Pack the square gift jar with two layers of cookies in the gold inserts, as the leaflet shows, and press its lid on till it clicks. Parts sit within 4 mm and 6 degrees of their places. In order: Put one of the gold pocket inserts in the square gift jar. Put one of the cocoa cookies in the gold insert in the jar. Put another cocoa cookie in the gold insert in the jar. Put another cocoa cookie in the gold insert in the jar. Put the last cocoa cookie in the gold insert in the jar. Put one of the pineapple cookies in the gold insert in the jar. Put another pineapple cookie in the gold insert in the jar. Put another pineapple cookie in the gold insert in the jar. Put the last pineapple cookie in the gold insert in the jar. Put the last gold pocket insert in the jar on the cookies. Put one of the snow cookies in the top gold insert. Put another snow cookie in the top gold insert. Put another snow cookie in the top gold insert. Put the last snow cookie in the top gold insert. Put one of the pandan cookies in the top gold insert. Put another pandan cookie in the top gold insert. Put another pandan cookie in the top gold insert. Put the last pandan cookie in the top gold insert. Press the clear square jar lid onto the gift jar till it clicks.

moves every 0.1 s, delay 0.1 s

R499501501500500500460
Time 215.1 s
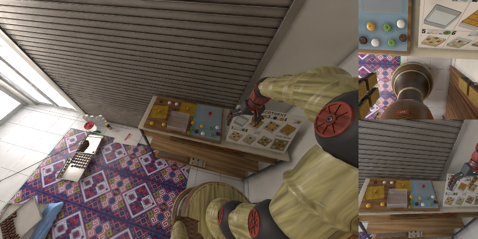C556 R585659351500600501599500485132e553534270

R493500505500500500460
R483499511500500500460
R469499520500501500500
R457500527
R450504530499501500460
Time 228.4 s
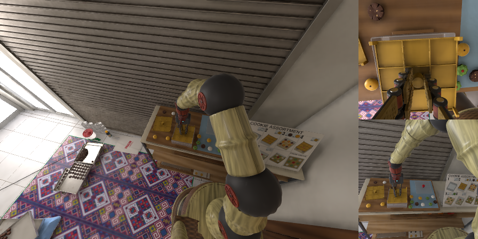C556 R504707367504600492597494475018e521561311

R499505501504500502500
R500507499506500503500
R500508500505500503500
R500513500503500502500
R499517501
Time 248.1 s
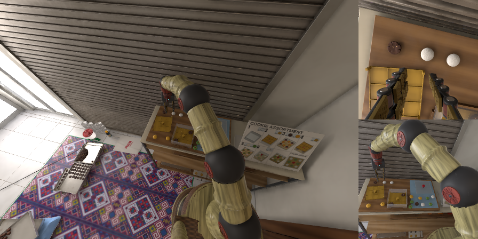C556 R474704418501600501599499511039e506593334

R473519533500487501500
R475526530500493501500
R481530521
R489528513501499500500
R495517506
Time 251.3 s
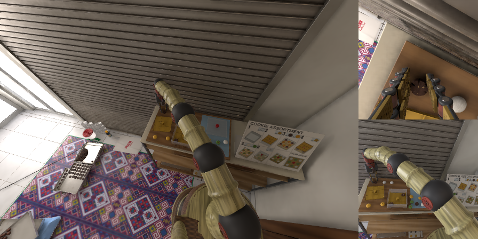C556 R462723431500600500596500527029e500624342

hold
R499491502
R500479500
R505464493
R512460482
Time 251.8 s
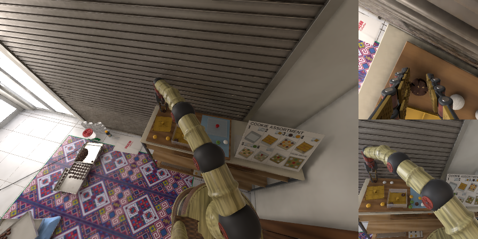C556 R462717431500600501596500527029e500615340

R520464470499500500500
R525475461
R529488454497499499500
R530495453497498499500
R531500453496498499500
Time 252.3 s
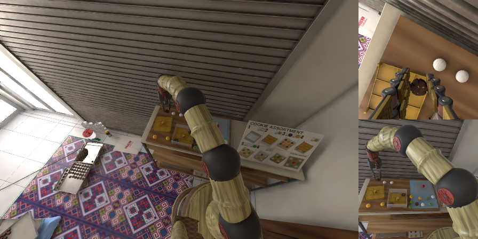C556 R474703413500600500596500528029e508584329

R531501453
R531501453497499499500
R531501452497498498500
R531501452
R531502453497499499500
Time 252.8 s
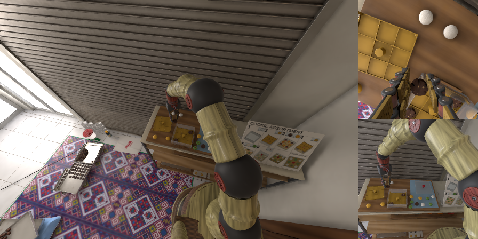C556 R490703388501600497595500531029e516567316

R531502453497499499500
R530501454497498499500
R529502456
R527504459498499499500
R520510469498499499500
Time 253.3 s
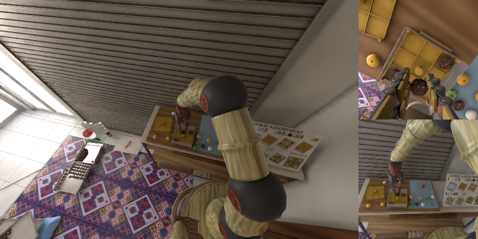C556 R506704365501600495594500533029e524557305

R512513481
R505511493
hold
hold
hold
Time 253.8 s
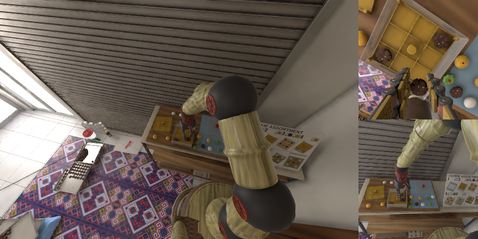C556 R511708357502600493594500534029e525557304

hold
hold
R499500501
hold
hold
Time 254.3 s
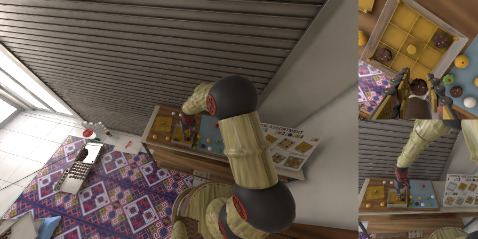C556 R511707357502600493594500534029e525557304

hold
R499509501
R499517501
R500527501
R499530502
R500528500
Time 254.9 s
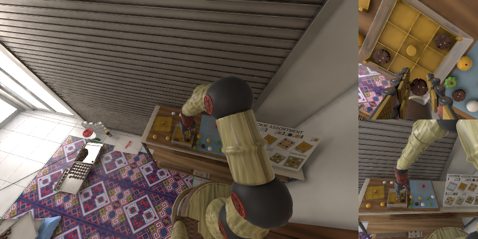C556 R511714357502600493594500534029e524562309

R499521501
R499512501
R499506501500500500510
R499503501500500500505
hold
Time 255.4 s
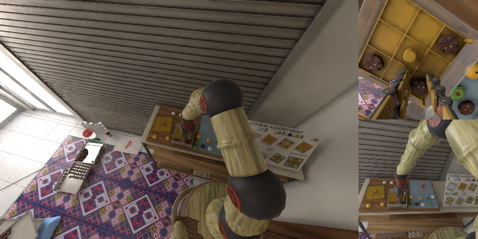C556 R511722357502600493594500534029e523566312

hold
hold
hold
hold
hold
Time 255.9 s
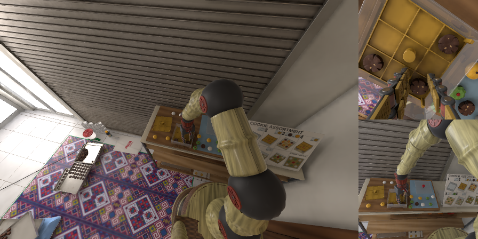C556 R511722357502600493594500534034e523566312

R499492501
R499481501
R499467501
R502461500500499500500
R512466496500496500500
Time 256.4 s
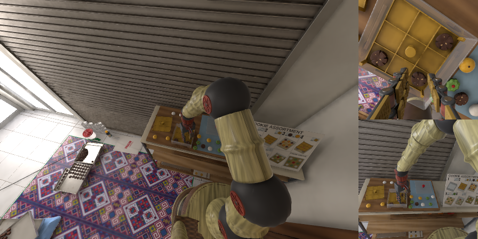C556 R511712357502600494594500534034e524561307

R525478491501492500505
R536491487501487501500
R542499485502484502500
R543507483502482501500
R541512483503483501500
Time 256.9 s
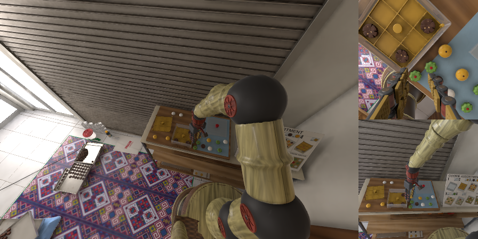C556 R529705350500600498584501555039e535551296

R536519485502486500500
R530526488501490500500
R518528493
R509525497
R502514501
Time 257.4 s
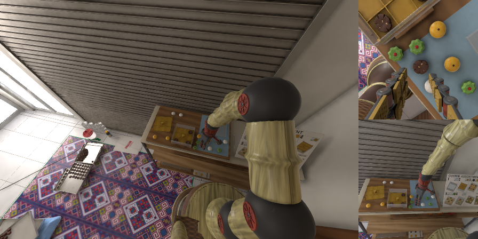C556 R542716344499600500575501566039e542555300

R499506500
hold
hold
R501506501
R502511501
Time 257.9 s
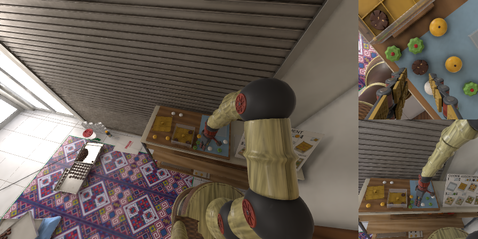C556 R543718344500600500575500566039e542556301

R502514501
R500513501
R499510500
hold
R499502501
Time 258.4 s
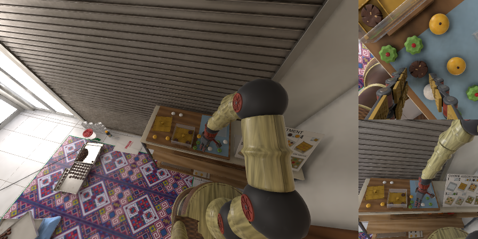C556 R543723344500600500575500566039e542559304

hold
R499501501500499500486
hold
R499501501
hold
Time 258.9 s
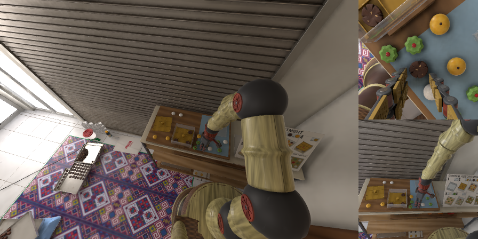C556 R543723344500600500574500567039e542559304

hold
hold
hold
hold
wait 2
R499490501
